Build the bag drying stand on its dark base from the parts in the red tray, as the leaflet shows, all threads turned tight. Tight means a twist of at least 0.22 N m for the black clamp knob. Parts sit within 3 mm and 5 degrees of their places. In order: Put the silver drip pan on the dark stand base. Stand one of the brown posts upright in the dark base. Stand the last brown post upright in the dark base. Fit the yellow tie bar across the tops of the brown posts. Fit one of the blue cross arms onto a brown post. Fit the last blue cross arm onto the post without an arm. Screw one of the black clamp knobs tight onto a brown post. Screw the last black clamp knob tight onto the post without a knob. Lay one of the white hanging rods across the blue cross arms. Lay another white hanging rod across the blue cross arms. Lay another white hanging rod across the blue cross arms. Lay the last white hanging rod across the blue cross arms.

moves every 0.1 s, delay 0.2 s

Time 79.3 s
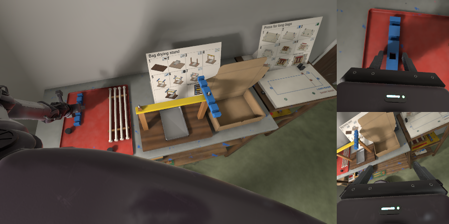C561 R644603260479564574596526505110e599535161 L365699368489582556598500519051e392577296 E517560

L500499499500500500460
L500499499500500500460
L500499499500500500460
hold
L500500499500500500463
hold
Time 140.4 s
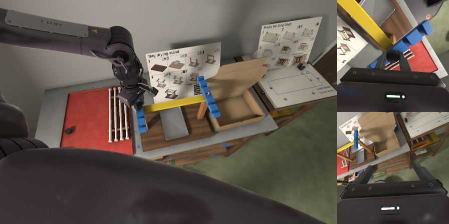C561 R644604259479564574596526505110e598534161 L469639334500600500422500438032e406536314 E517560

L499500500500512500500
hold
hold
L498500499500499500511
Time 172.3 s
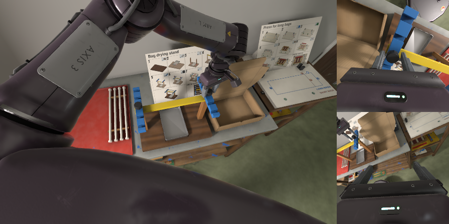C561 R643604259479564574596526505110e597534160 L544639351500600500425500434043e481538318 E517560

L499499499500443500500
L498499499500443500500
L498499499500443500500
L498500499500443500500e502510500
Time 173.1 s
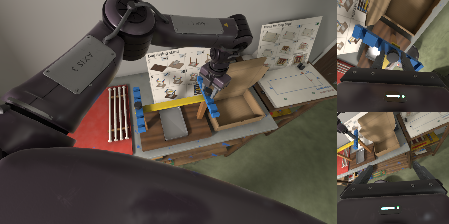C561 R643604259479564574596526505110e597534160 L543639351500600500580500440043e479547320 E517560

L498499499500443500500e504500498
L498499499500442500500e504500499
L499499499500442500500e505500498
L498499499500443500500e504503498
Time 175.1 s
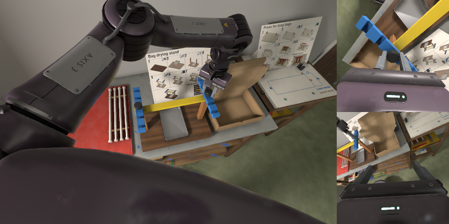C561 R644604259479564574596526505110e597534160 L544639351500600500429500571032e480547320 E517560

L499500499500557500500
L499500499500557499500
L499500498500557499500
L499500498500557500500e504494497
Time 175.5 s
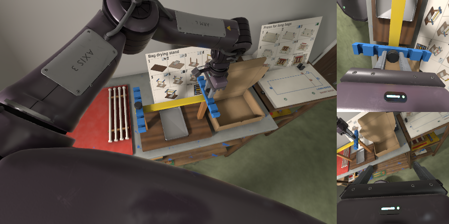C561 R644604259479564574596526505110e598534161 L544638351500600500497500600032e481541319 E517560

L498500499500557500500e504500498
L498500499500557500500e504500498
L498500499500558500500e503502499
L498500499500558500500e503504499
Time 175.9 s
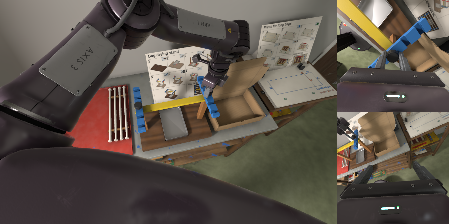C561 R644604259479564574596526505110e597534160 L544639351500600500575500566032e482538318 E517560

L498500499500557500500e503504499
L498500499500557500500e504501498
L498500499499557500500e504501498
L498500498499558500500e503503499
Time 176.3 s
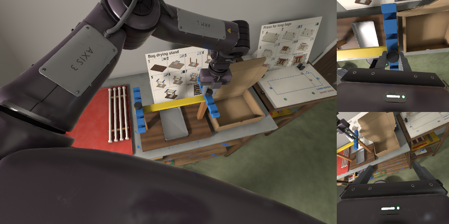C561 R643604259479564574596526505110e597534160 L544639351500600500599500483032e481539318 E517560

L498500498500558500500e503503499
L498500499500557499500e502501499
L498500499499557500500e502502499
L498500499499558500500e503504499
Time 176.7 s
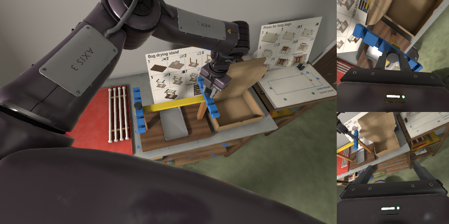C561 R643604259479564574596526505110e597534160 L544639351500600500549501413032e481538319 E517560

L498500499499557500500e503503499
L498500498499557500500e502501499
L498500498500558500500e504501498
L498500499500558500500e506500497
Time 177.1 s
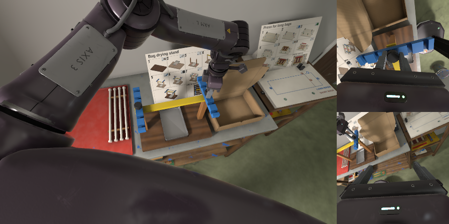C561 R643604259479564574596526505110e597534160 L544639351500600500454500411032e481538319 E517560

L498500499499557500500
L498500499499554500500
L498500499500550500500
L499500499500544500500e512486489
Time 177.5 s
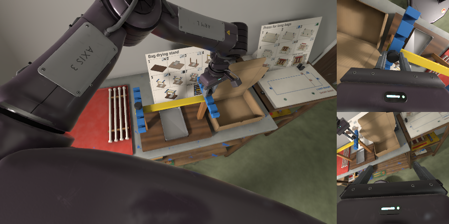C561 R644604259479564574596526505110e598534161 L544639351500600500403500476032e482535317 E517560

L498500499500527500500
hold
hold
hold
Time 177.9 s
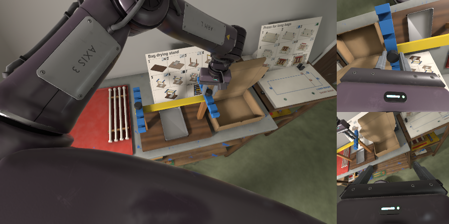C561 R644604260479564574596526505110e597534161 L544639351500600500400500509032e485531315 E517560

L498500499500500500511
hold
hold
hold
hold
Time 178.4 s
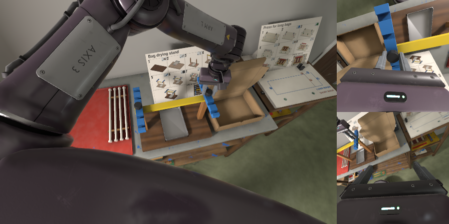C561 R643604259479564574596526505110e597534160 L544639351500600500400500509032e485531315 E517560

hold
L499499500501486500500
L499499499501463500500
L499499499500448500500
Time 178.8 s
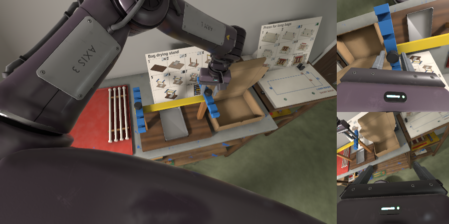C561 R643604259479564574596526505110e597534160 L544639351500600500400500500043e485531315 E517560

L499499500500443500500
L498499500500443500500e495521507
L498499499500443500500
L498499499500443500500
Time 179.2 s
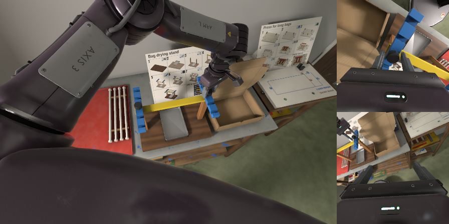C561 R643604259479564574596526505110e597534160 L544639351500600500442500419043e482538318 E517560

L498499499501443500500
L498499498500443500500
L499499499500443500500
L499500499500443500500e503510499
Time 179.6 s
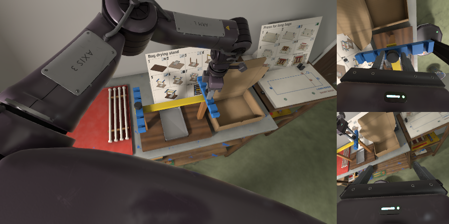C561 R643604259479564574596526505110e597534160 L544639351500600500515500401043e480545320 E517560

L499500499500443500500e504502499
L498499499501443500500e503500498
L498499498501443500500e503499497
L498499498500443500500
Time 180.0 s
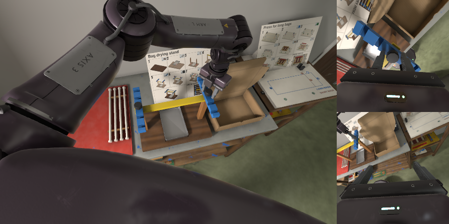C561 R644604259479564574596526505110e597534160 L544639351500600500586500449043e479547320 E517560

L498499499500443500500e504503498
L498500499500442500500e504499499
L499498499500443500500e504499499
L498499499500443500500e504500498
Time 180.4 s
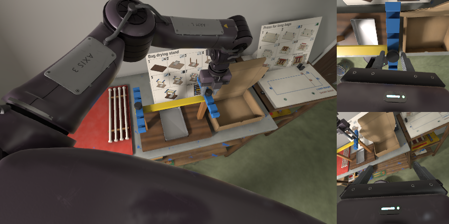C561 R644604259479564574596526505110e597534160 L544639351500600500594500534043e479547320 E517560

L498500499500443500500e504500498
L498499499500443500500e503502499
L498499499500442500500e504501497
L498499499500442500500e503502499
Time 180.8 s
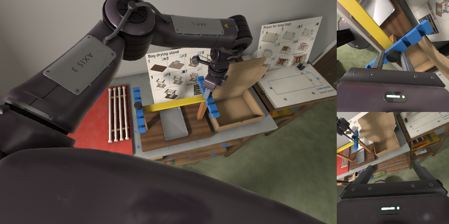C561 R644604259479564574596526505110e597534160 L544639351500600500534500594043e479547320 E517560

L499499499500443500500e504502499
L498500498500443500500e503502499
L498499498500443500500e503501498
L498499499500456500486
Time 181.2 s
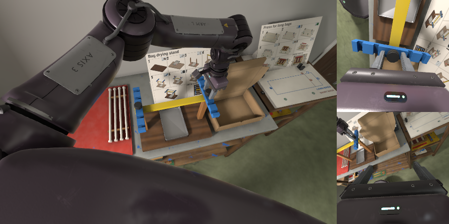C561 R643604259479564574596526505110e597534160 L544639351500600500449500586043e479547320 E517560

L499499499500479500500e505501498
L498500499
hold
hold
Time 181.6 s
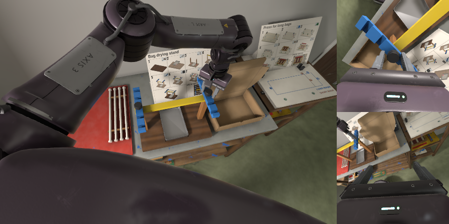C561 R643604259479564574596526505110e597534160 L544639351500600500419500558039e479547320 E517560

hold
L499499499500500500494
hold
L498499499500513500500
L498499499500537500500
L498499499500552499500
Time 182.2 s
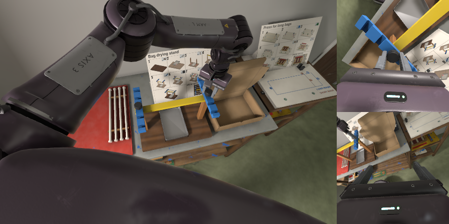C561 R644604259479564574596526505110e597534160 L544639351500600500424500565032e480547320 E517560

L499499498500557499500e505485496
L499499498500558500500
L498499499500557500500
L498499499500557500500e505497497
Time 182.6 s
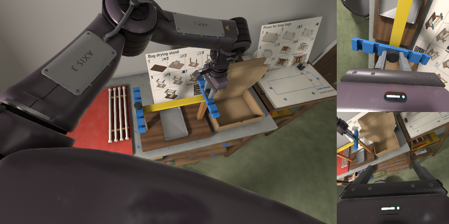C561 R644604259479564574596526505110e597534160 L544639351500600500487500599032e481540319 E517560

L498499499500557500500e502500499
L498499499500557499500e502500499
L498499499500557500500e502501499
L498499499500558500500e503503499
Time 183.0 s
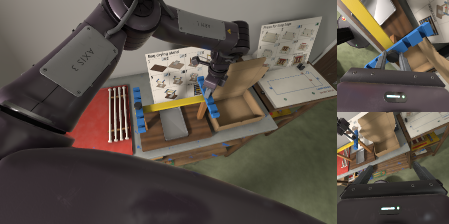C561 R643604259479564574596526505110e597534160 L544639351500600500576500566032e481539318 E517560

L499499499500558500500e502501499
L499499499500557500500e504501498
L499499499500557500500e502502499
L499499499500557500500e503504499
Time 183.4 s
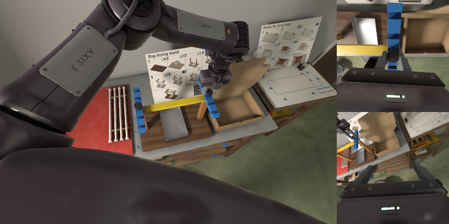C561 R643604259479564574596526505110e597534160 L544639351500600500599501483032e482539318 E517560

L499499499499557500500e502501499
L498499499499558500500e502500499
L498499499500558499500e502500499
L499499499500557499500e502501499
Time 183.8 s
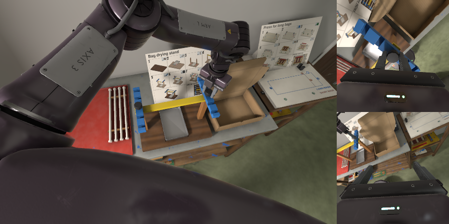C561 R644604259479564574596526505110e597534160 L544639351499600500559500419032e482539318 E517560

L499499498500557500500e503503499
L499499498499558500500e503503499
L498499499499558500500e504501498
L499499499499558500500e503499498
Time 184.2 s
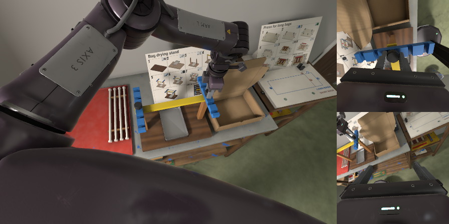C561 R644604259479564574596526505110e598534160 L544639351500600501475501403032e482539318 E517560

L499499498500557500500
L498499498500554500500
L498499499500550500500
L499499499500544500500e513486489
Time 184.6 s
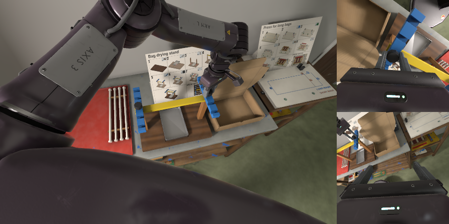C561 R644604259479564574596526505110e598534160 L544639351500600500406500467032e483536317 E517560

L498499499500526500500
L498499499500509500500
hold
hold
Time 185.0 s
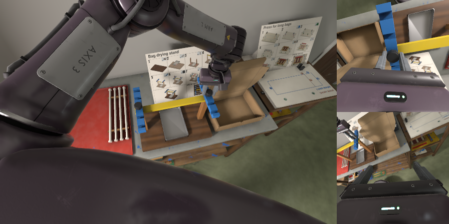C561 R644604259479564574596526505110e597534161 L544639351500600500400500508032e485531315 E517560

hold
hold
L497499499
L496499499
hold
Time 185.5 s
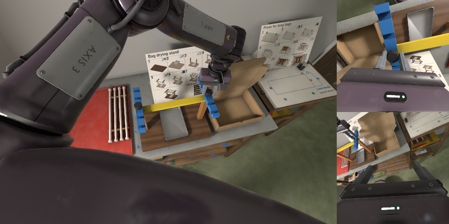C561 R643604259479564574596526505110e597534160 L544639351500600500400500509032e485531315 E517560

hold
L497499499500500501511
hold
hold
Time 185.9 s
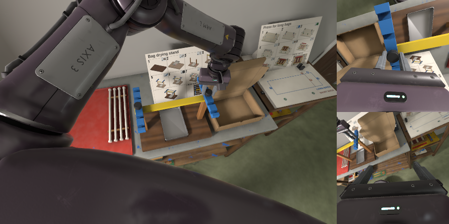C561 R643604259479564574596526505110e597534160 L543639351500600500400500509032e484531315 E517560

hold
L499499499500496500500
L499499499500475500500
L499499499500454500500
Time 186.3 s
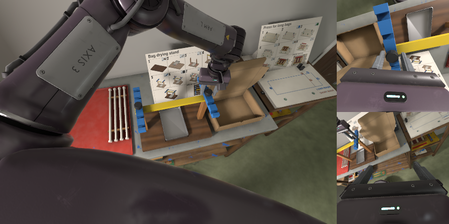C561 R644604259479564574596526505110e597534160 L543639351500600500400500506043e485531315 E517560

L499499499500445500500
L499499499501443500500e494522508
L498499499501442500500
L497500499500443500500
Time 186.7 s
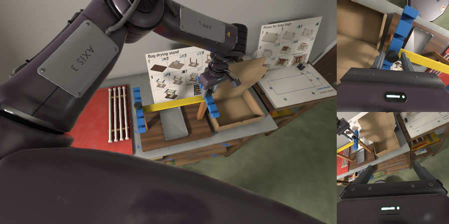C561 R643604259479564574596526505110e597534160 L543639351500600500425500434043e481537318 E517560

L498499499500443500500
L499499498500443500500e501512501
L499499498500443500500
L499499499501443500500
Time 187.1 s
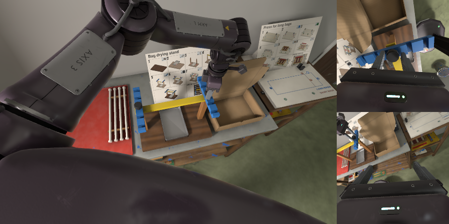C561 R644604259479564574596526505110e597534160 L543639351500600500515500401043e480544320 E517560

L498500499501443500500e502508499
L498500499500443500500e504502498
L498499499500443499500e502499498
L499499499500443500500e504501500
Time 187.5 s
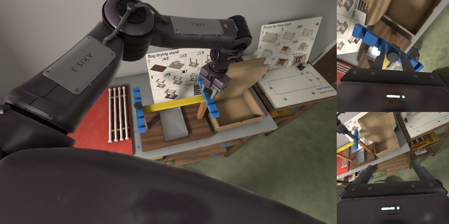C561 R644604259479564574596526505110e597534160 L543639351500600500580500440043e479547321 E517560

L498499498500443500500e503501499
L498499498500443500500e503501497
L498498500500443500500e504501497
L498500499500442500500e504501498
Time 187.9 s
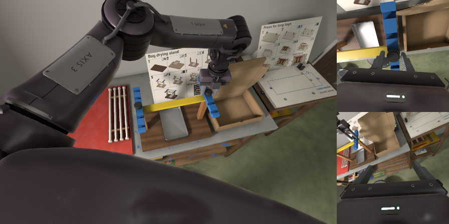C561 R643603259479564574596526505110e597534160 L543638351500600500594500534043e479546321 E517560

L498499499500443500500e503501499
L498500499500443500500e503502499
L498500499500442500500e504501498
Re503499502 L499499499500442500500e505501498
